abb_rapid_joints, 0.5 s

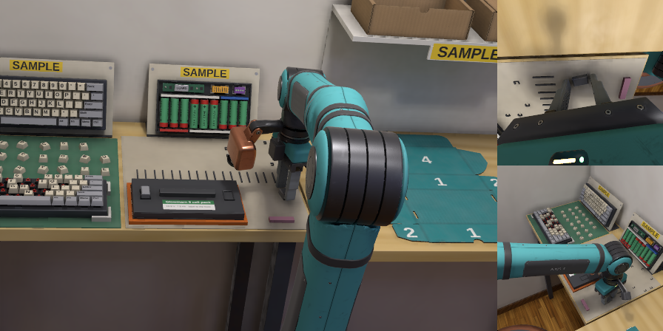R joints 27 -15 125 0 71 -108, 435 -195 21, 0 0 -100, -99 16 0, 38. Camera -721 670 917, 72 -47 -51, -49 -86 12
MoveAbsJ [27.5,-15.3,124.5,-0.1,70.6,-108.2], vmax, fine, tool0;
g_MoveTo 37.7;

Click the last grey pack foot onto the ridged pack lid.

MoveAbsJ [27.5,-15.2,124.8,-0.1,70.4,-107.7], vmax, fine, tool0;
g_MoveTo 0.0;
